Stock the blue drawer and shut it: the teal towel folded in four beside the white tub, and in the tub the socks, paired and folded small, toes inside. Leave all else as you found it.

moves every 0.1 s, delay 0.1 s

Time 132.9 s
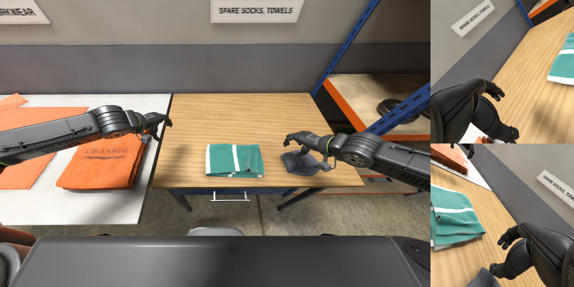C555 R574613325491599515450483585034t512516604i520563605m505562605r492534556l482532550e631548241 L451605340506599512458513410060t512497604i520424605m505424605r492466555l482467550e379552267 E500555

B448505502
R498498496 B445505501
B448505501
B455505501
B467504501
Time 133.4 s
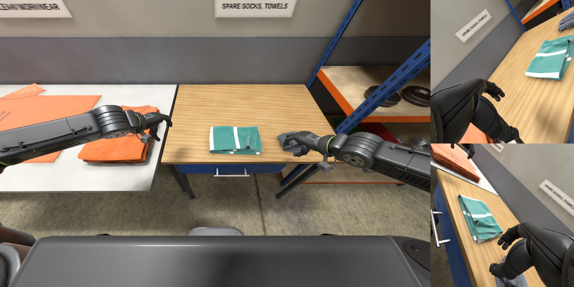C555 R574612326491598516450482585034t512516604i520563605m505562605r492534556l482532550e631548247 L451604341506599513458514410060t512497604i520424605m505424605r492466555l482467550e379552274 E500555

B482502501
hold
hold
L501501503
hold
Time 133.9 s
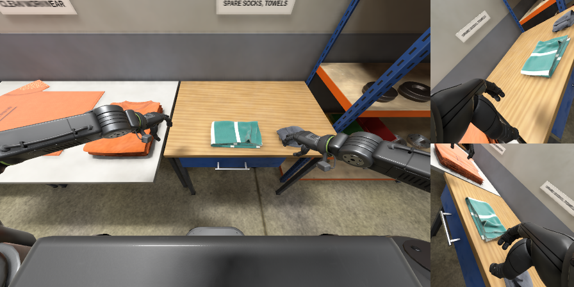C555 R574612326491598515450482585034t512516604i520563605m505562605r492534556l482532550e631548243 L451605341506599512458514410060t512497604i520424605m505424605r492466555l482467550e379552270 E500555

hold
hold
hold
hold
R489505498500502500500
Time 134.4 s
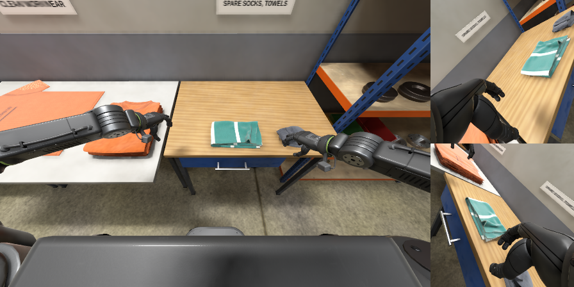C555 R574612326491598515450483585034t512516604i520563605m505562605r492534556l482532550e631548243 L451605341506599512458513410060t512497604i520424605m505424605r492466555l482467550e379552270 E500555

R477510494501505500500
R459518491502509501500
R447523490503512501500
R439526490504514502500
R437526490505515502500
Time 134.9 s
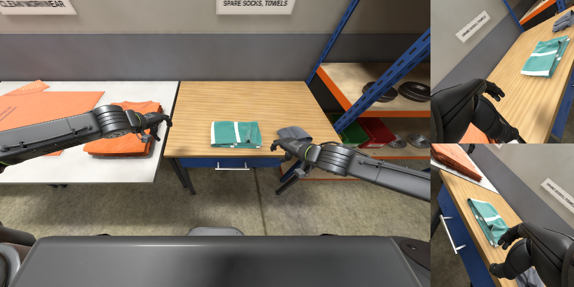C555 R560620323493598517459481589034t512516604i520563605m505562605r492534556l482532550e630556249 L451605341506599512458513410060t512497604i520424605m505424605r492466555l482467550e379552270 E500555

R440528491505514502500
R446531493505513502500
R455536497503510501500e462559522
R465542502502507501500e464548516
R474547507501504500500
